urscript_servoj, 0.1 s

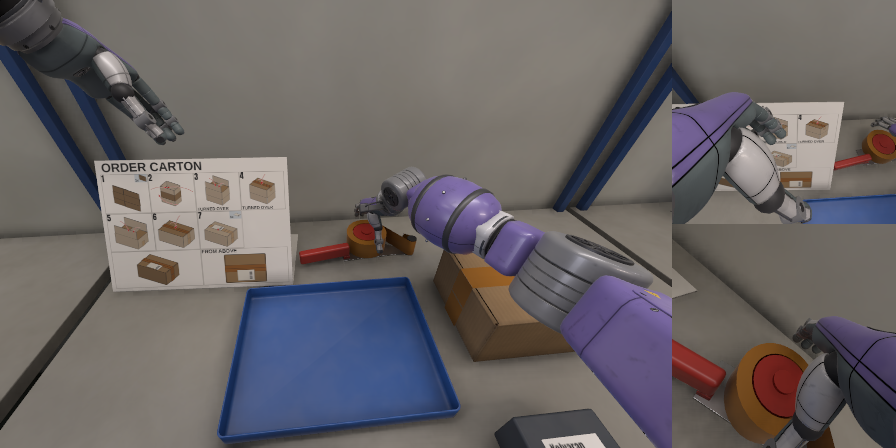R joints 94 21 -71 52 56 -50 21, 715 -126 56, 1 3 -100, 98 21 2, 96, tips 15 -31 112, 21 124 112, 4 125 114, -12 125 109. L joints 108 44 -38 88 74 -103 62, 566 214 385, -9 -50 -86, -93 -26 25, 79, tips 15 0 124, 21 -94 125, 4 -94 125, -12 -94 122. Torso joints 434. Base. Head -4 38. Camera 172 -5 509, 79 -5 -61, -6 -100 0
servoj([1.6491, 0.3693, -1.2347, 0.9109, 0.9760, -0.8733, 0.3728]) # right
rq_move(0) # right
set_thumb([0.015, -0.031, 0.112]) # right
set_index([0.021, 0.124, 0.112]) # right
set_middle([0.004, 0.125, 0.114]) # right
set_ring([-0.012, 0.125, 0.109]) # right
servoj([1.8814, 0.7698, -0.6601, 1.5390, 1.2941, -1.8007, 1.0816]) # left
rq_move(45) # left
set_thumb([0.015, 0.000, 0.124]) # left
set_index([0.021, -0.094, 0.125]) # left
set_middle([0.004, -0.094, 0.125]) # left
set_ring([-0.012, -0.094, 0.122]) # left
set_torso([0.434])
set_base([0.000, 0.000, 0.0000])
set_head([-0.0626, 0.6571])

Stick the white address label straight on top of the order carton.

servoj([1.7225, 0.4033, -1.2584, 0.9794, 1.0167, -0.9461, 0.4023]) # right
set_ring([-0.012, 0.124, 0.110]) # right
servoj([1.8848, 0.7691, -0.6599, 1.5375, 1.2941, -1.8024, 1.0812]) # left
rq_move(44) # left
set_thumb([0.015, 0.001, 0.125]) # left
